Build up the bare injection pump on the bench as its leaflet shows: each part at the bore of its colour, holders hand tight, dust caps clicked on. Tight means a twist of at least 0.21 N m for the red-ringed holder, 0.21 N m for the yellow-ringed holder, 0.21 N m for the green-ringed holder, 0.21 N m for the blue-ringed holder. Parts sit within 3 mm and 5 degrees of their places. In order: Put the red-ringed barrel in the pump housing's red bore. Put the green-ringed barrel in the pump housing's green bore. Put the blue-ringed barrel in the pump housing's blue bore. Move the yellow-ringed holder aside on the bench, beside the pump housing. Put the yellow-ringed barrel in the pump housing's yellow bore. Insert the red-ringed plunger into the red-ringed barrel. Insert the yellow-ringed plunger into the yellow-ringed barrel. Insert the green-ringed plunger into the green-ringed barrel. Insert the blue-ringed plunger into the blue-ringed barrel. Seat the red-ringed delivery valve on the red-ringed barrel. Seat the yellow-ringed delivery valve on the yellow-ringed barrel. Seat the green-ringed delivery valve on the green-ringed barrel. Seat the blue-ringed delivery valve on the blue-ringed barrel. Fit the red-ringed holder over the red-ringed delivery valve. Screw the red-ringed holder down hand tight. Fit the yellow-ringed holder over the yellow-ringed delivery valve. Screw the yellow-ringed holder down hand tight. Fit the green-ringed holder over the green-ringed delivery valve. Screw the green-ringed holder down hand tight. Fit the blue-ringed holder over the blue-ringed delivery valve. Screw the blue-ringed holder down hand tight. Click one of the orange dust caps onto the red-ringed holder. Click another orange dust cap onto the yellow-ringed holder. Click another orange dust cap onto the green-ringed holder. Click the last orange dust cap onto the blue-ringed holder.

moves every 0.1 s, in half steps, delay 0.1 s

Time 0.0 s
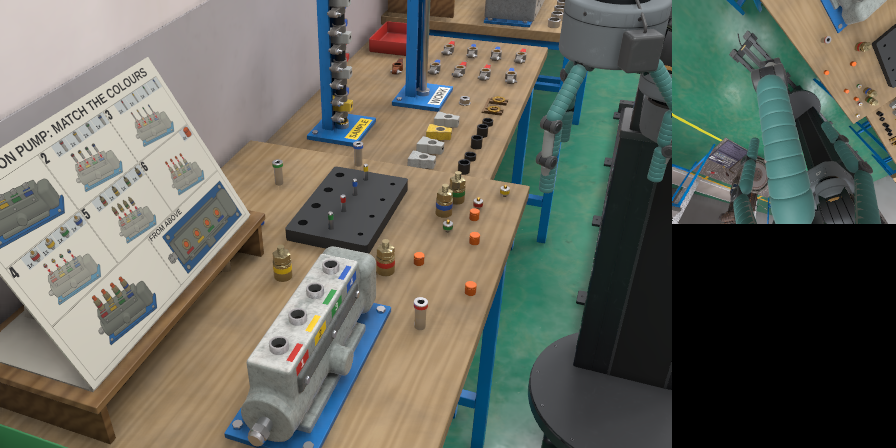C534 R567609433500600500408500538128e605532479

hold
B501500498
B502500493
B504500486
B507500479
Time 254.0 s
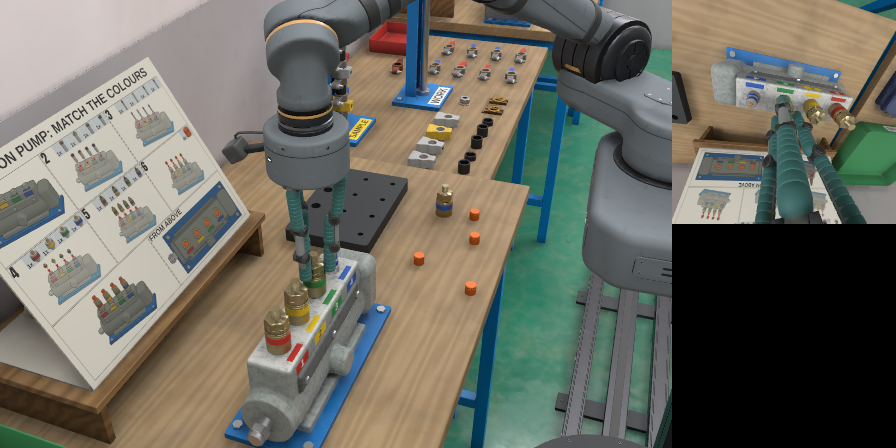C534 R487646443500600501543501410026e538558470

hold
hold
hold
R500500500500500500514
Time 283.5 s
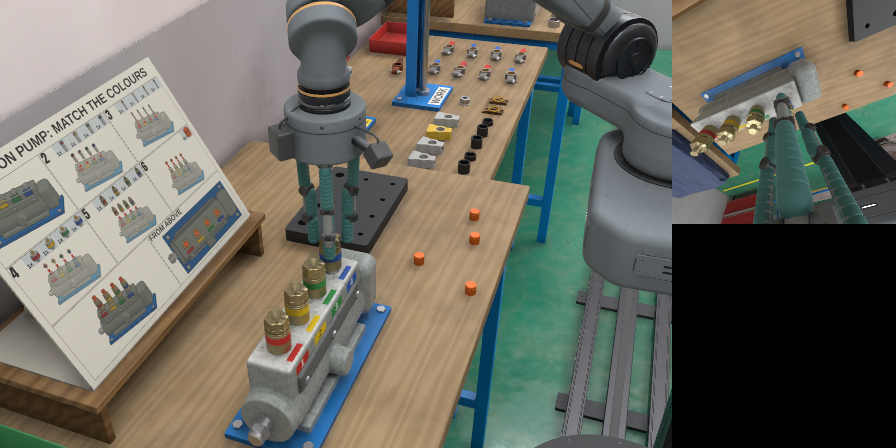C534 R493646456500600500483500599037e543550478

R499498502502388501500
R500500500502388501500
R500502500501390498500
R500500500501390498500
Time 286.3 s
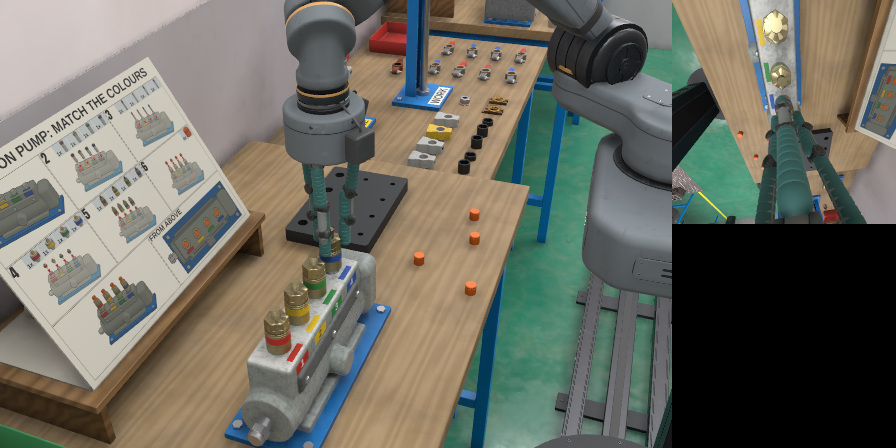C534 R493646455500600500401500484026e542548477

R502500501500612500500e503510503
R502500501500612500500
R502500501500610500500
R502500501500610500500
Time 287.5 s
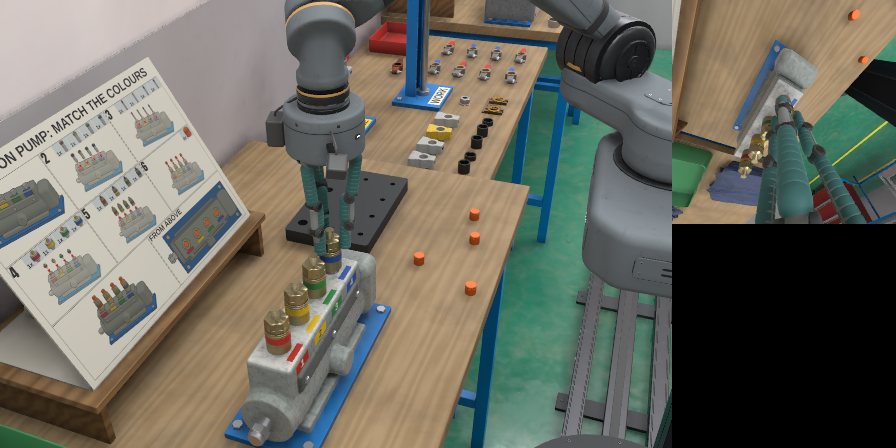C534 R493646456500600500576500565026e543551478

R500500500500610500500
R500500500500610500500e512522502
R500500500500612500500
R502500501500610500500
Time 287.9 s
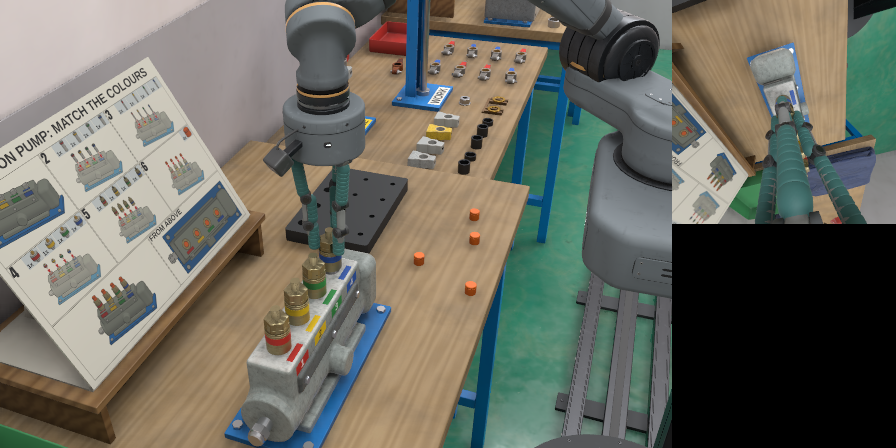C534 R493646456500600500599500487026e544554478

R500500500500610500500
R500500500500608500500
R500500500500600500500
R500500500500584500500e506510502
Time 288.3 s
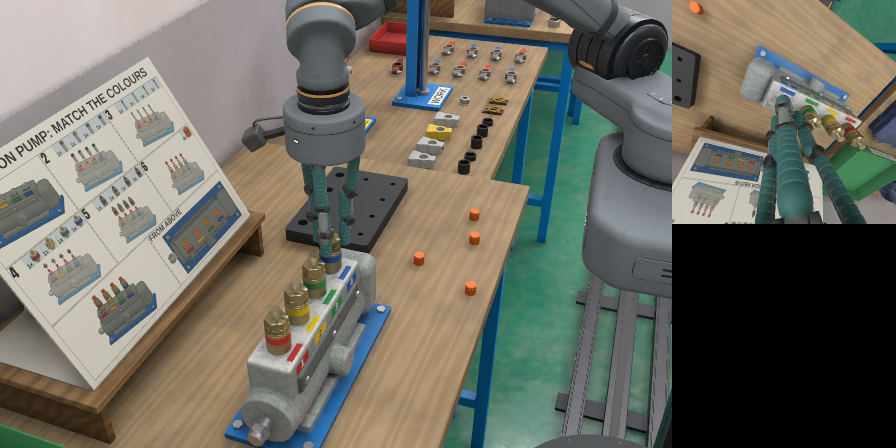C534 R493646456500600500559500419026e545555478

R500500500500550500500
R500500500500518500500
hold
hold
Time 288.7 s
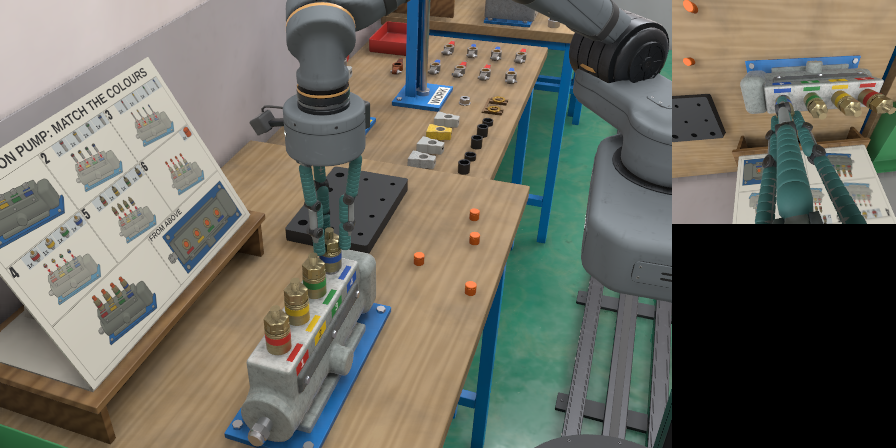C534 R493646456500600500531500405026e545556478

R500500500500500500515
R500500500500500500511
hold
hold
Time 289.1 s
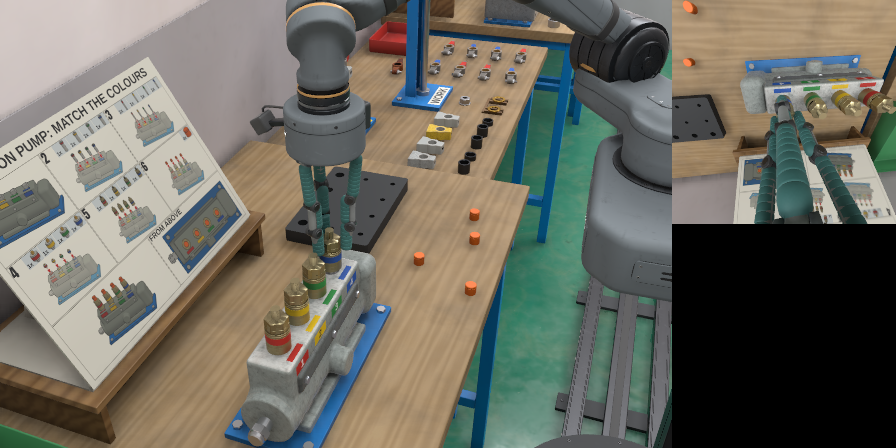C534 R493646456500600500531500405037e545556478

R500500500500492500500
R500500500500454500500
R500500500500412500500
R500500500500392500500
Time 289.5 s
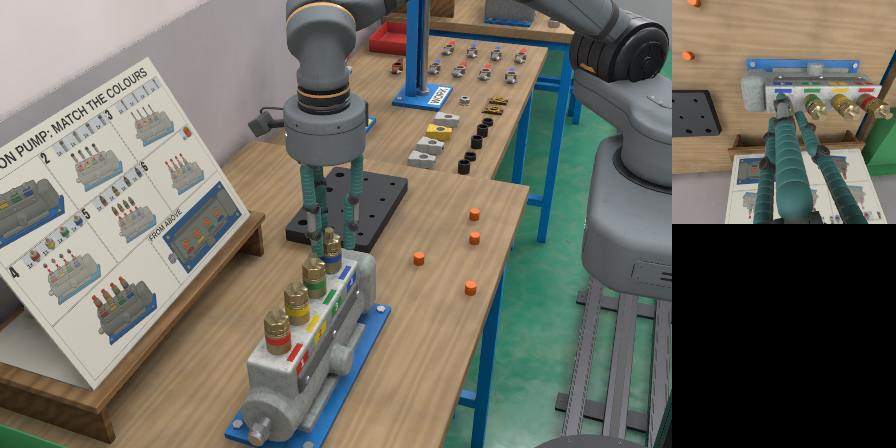C534 R493646456500600500553500415037e545555478

R500500500500390500500
R500500500500390500500
R500500500500390500500
R500498500500388500500
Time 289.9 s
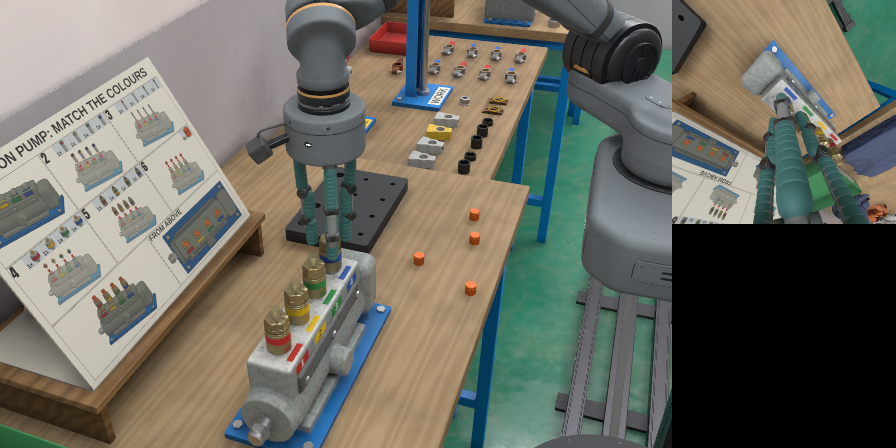C534 R493646456500600500596500471037e544553478

R500500500500388500500e502496501
R502500501500390500500
R500500500500390500500
R498500499500390500500
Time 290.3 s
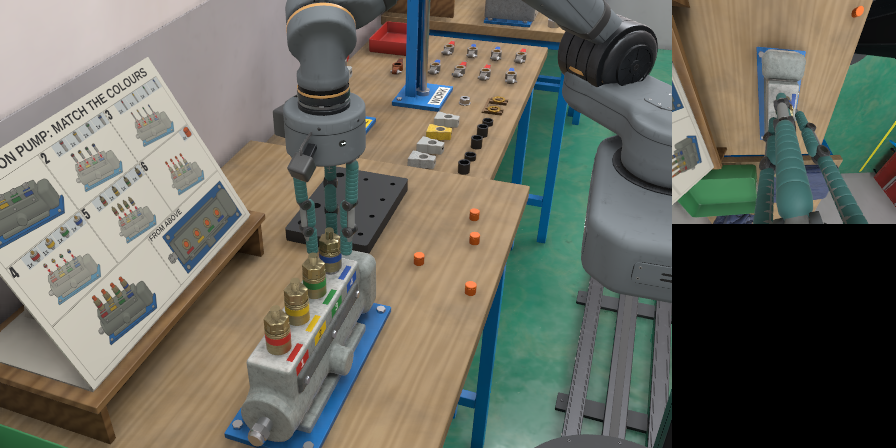C534 R493646456500600500586500551037e544552478

R500502500500390500500
R500500500500390500500
R502498501500390500500
R500500500500390500500e499502502
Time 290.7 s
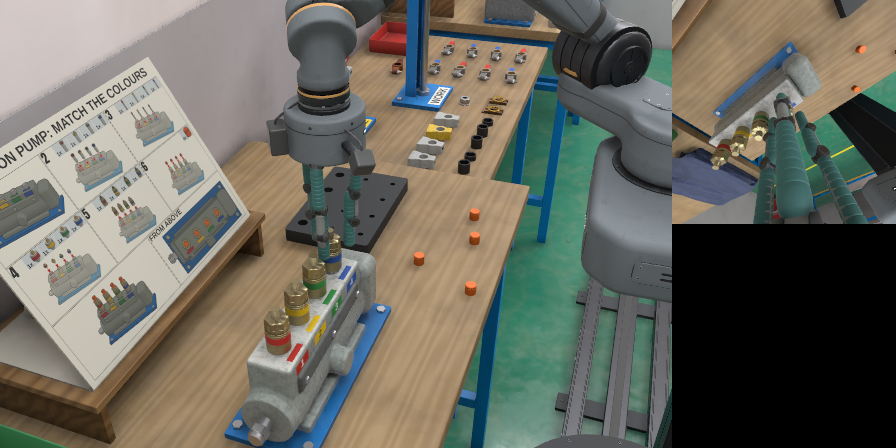C534 R493646455500600500510500599037e543550477

R500500500500388500500
R501500503500390500500
R500502500500390500500
R498500499500388500500
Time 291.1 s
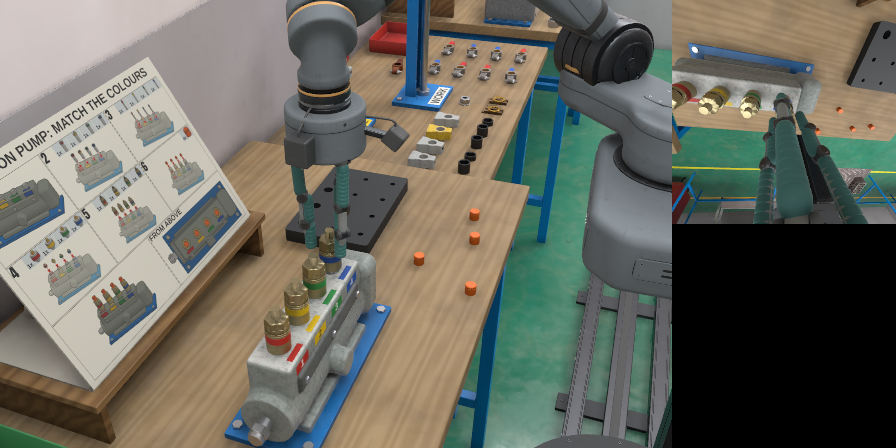C534 R493646456500600500441500581037e543550478

R500500500502390501500
R502500501502390501500
R500500500500388500500e500500500
R498500499500388500500
